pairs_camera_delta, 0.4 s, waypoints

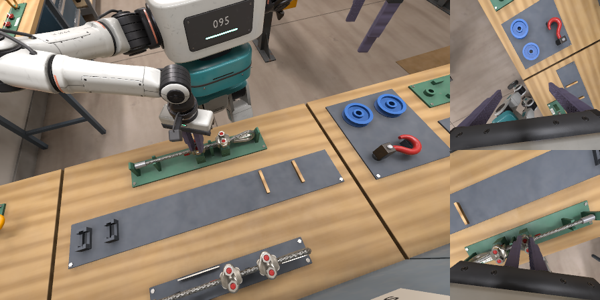R -90 -9 645, 4 48 87, -97 -18 15, 19. L 361 -323 554, 4 48 88, -6 88 -48, 128. Base. Camera 646, -5 -48 -87

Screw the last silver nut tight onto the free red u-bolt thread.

R: position x=+0 y=+0 z=-1 rotation rx=+0.1 ry=+0.2 rz=-0.2 grip=+15 | L: position x=+0 y=+0 z=+0 rotation rx=+0.2 ry=+0.6 rz=+0.5 | base forward=+0 left=+0 turn_left=+0.0
